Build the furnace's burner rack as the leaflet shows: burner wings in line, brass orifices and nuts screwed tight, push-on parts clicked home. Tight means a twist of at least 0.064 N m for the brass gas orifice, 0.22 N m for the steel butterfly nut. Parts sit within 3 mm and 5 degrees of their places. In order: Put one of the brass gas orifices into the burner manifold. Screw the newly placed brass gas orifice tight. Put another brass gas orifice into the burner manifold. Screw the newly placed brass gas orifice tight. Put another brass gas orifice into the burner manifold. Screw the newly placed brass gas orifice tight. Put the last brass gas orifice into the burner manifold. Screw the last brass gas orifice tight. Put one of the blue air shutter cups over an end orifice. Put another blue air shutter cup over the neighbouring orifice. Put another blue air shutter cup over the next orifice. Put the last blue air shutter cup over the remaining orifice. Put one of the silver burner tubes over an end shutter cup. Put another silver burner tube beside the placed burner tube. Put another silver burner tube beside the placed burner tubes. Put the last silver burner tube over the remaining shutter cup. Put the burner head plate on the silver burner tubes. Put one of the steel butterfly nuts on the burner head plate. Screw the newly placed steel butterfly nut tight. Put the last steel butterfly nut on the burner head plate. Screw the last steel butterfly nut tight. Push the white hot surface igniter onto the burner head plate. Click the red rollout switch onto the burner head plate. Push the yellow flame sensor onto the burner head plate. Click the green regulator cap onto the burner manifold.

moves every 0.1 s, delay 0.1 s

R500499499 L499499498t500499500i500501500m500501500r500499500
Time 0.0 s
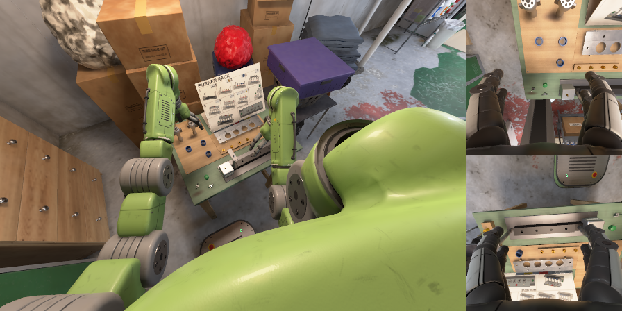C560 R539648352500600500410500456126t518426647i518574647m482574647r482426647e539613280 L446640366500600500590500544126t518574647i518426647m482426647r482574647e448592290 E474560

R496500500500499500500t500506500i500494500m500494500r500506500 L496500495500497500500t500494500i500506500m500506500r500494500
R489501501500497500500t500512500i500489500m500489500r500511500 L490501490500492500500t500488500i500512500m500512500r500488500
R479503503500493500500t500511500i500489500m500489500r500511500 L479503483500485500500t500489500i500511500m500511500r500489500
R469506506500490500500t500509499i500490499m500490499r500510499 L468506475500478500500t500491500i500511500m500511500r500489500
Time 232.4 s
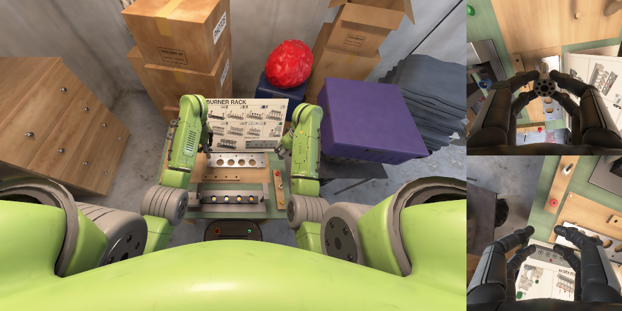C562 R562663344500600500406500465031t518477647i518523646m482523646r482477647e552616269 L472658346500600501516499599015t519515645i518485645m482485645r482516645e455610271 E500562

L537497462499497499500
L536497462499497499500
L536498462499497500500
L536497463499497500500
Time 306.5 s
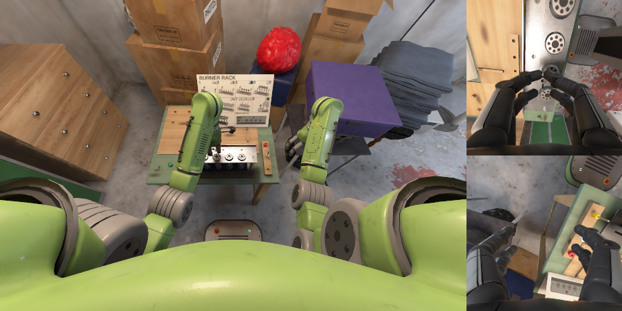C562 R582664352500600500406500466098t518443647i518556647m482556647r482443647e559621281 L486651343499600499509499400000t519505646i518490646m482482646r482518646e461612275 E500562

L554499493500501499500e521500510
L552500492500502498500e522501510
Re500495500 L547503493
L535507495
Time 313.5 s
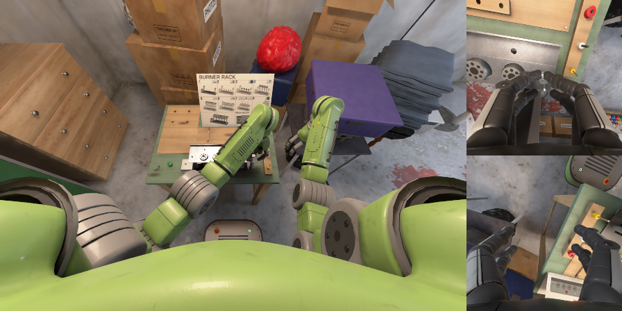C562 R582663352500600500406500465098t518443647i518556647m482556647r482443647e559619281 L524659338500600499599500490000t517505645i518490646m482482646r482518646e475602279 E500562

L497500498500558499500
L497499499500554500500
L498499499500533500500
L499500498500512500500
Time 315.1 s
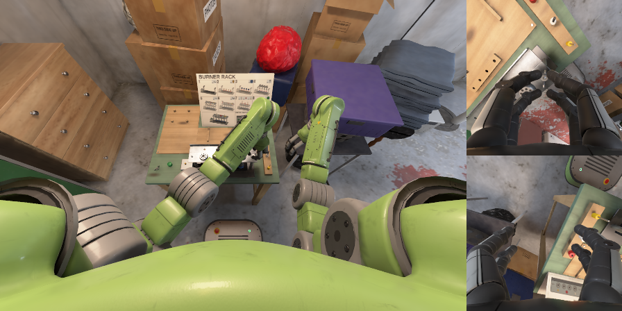C562 R582663352500600500406500466098t518443647i518556647m482556647r482443647e559618281 L524654340500600499583500445007t518511646i518488646m482489646r482511646e475600281 E500562

L499500499500443500500
L499500499500443500500
L499499499500442500500
L499499499500443501500
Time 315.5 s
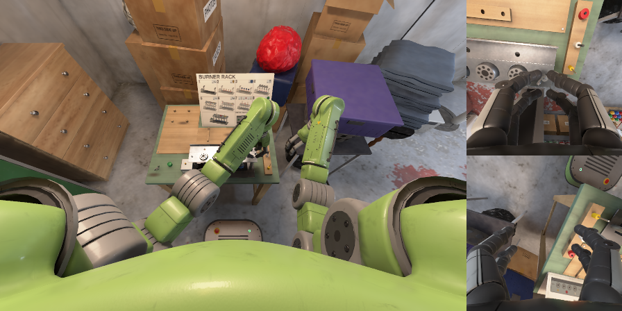C562 R582663352500600500406500465098t518443647i518556647m482556647r482443647e559618281 L524654340500600499596500528007t518511646i518489646m482489646r482511646e475605281 E500562

L499500499500443501500
L499500499500443500500
L499499499500443500500
L499499499500442500500
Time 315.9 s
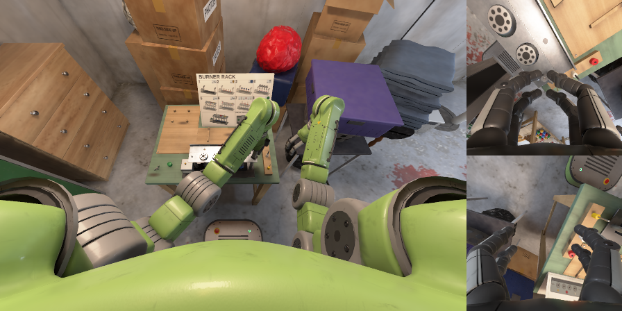C562 R582663352500600500406500466098t518443647i518556647m482556647r482443647e559618281 L524654340500600499541500591007t518511646i518489646m482489646r482511646e476610282 E500562

L499499499500443500500
L499500499500443501500
L499501498500445501500e502505501
L500508498500459500500
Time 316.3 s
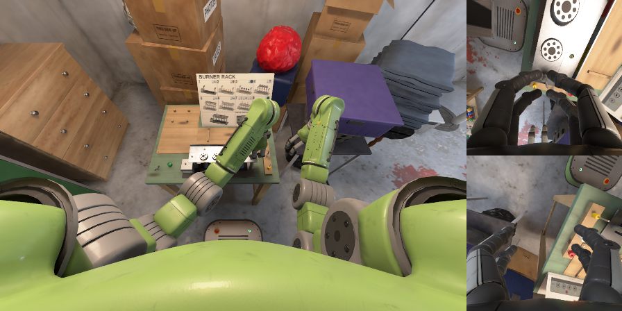C562 R582663352500600500406500466098t518443647i518556647m482556647r482443647e559618281 L524654340500600500457500590007t518511646i518489646m482489646r482511646e477613282 E500562

L499515499500479500500
L498511499500511500500
L499503499500539499500
L499500499500551499500
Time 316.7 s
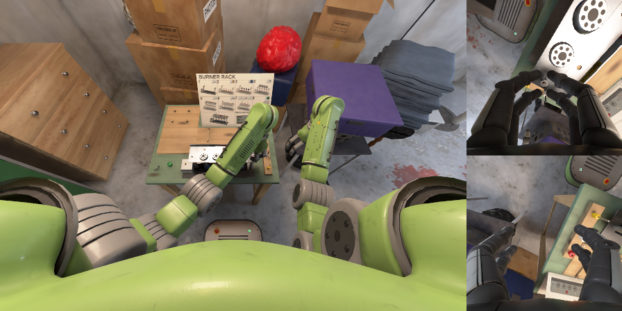C562 R582663352500600500406500466098t518443647i518556647m482556647r482443647e559618281 L524659340500600499466500594008t518511646i518488647m482489646r482512647e476615282 E500562

L499500499500554500500r500499500
L499499499500554500500
L499500499500553499500
L499500499500554499500
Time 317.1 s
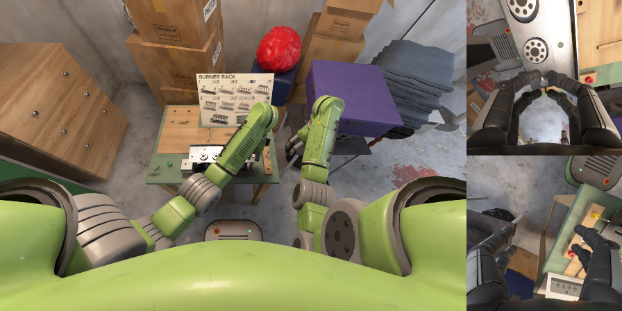C562 R582663352500600500406500466098t518443647i518556647m482556647r482443647e559618281 L524659340500600499545501589008t518511646i518487647m482489646r482513647e476612282 E500562

L499499498500554500500i500502499r500497499
L499499498501553500500i500503499
L499500499500553499500
L499499499500553499500r500496499
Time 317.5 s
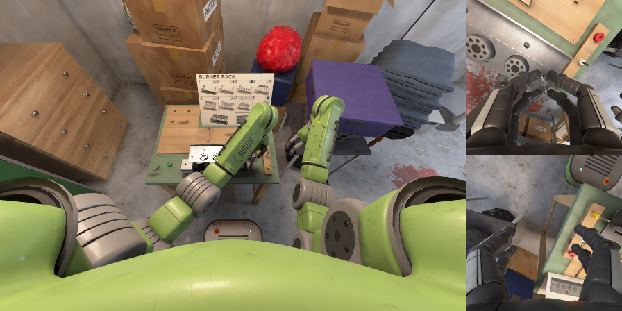C562 R582663352500600500406500465098t518443647i518556647m482556647r482443647e559618281 L524659340500600499596500528008t518511646i518488647m482489646r482513647e475608281 E500562

L499499499500554499500
L499499499500553500500r500496499
L499499499501553500500i500503499
L499499499500554499500
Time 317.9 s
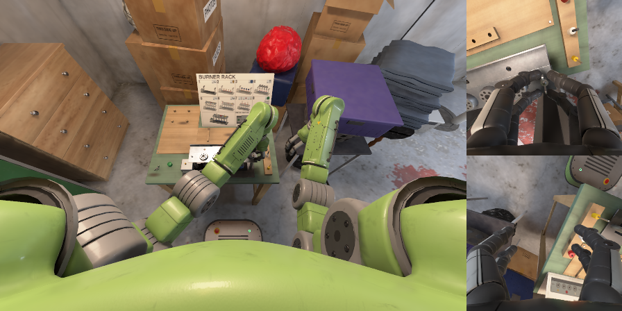C562 R582663352500600500406500466098t518443647i518556647m482556647r482443647e559618281 L524659340500600500586500450008t518511646i518488647m482489646r482512647e475604280 E500562

L498500499500550499500
L498499499500530500500
L499499499500510500500
hold
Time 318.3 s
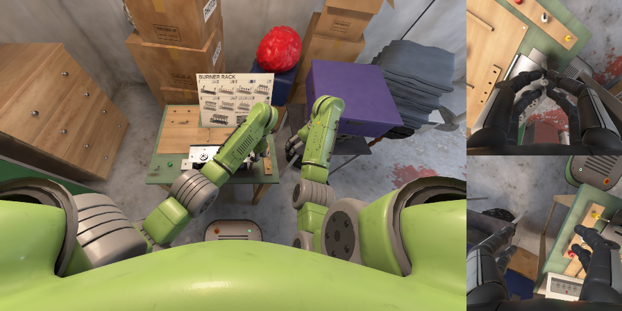C562 R582663352500600500406500466098t518443647i518556647m482556647r482443647e559618281 L524659340500600499553500415007t518511646i518489646m482489646r482511647e475602280 E500562

hold
Lr500497498
L499497499i500503500
L499490499
L500484499500497500500
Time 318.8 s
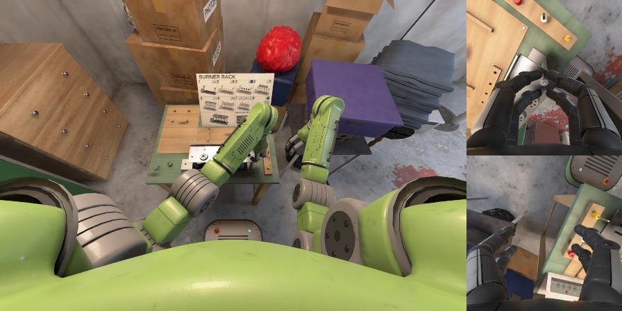C562 R582663352500600500406500466098t518443647i518556647m482556647r482443647e559618281 L524658340500600499554500416007t518511646i518489647m482489646r482511646e475601280 E500562

L500488499500479500500i500502499
L499496499500459500500i500499500r500501501
L498499499500450500500i500498500r500502501
L499499499500449500500r500502501
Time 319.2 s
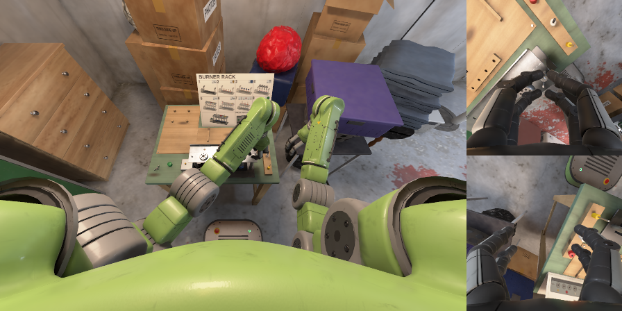C562 R582663352500600500406500466098t518443647i518556647m482556647r482443647e559618281 L524654340500600500583500444005t518511646i518490646m482489646r482510646e475603281 E500562

L499500499500449501500
L499500499500449501500i500499500
L499500499500449500500
L499499499500448500500
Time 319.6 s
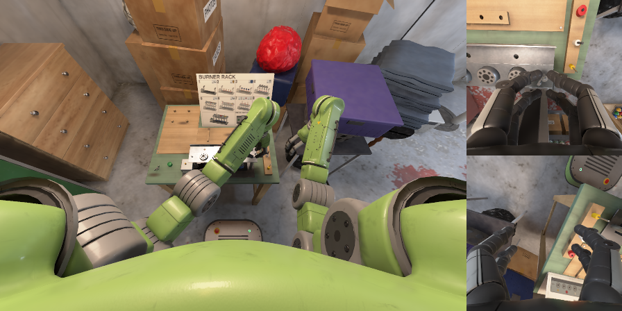C562 R582663352500600500406500466098t518443647i518556647m482556647r482443647e559618281 L524654340500600499598500519007t518511646i518489647m482489646r482511646e476607281 E500562

L499499499500449500500
L499500498500449500500
L499500498500449500500
L499499499500449501500
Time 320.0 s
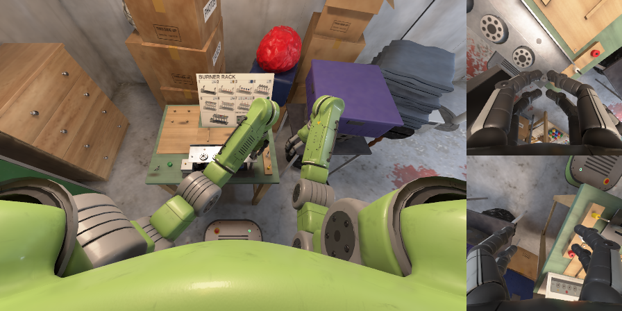C562 R582663352500600500406500466098t518443647i518556647m482556647r482443647e559618281 L524654340500600500556500583007t518511646i518489647m482489646r482511646e476611282 E500562

L499499499500449501500
L499500499500449500500
L499499499500449500500e501502502
L499501499500451500500
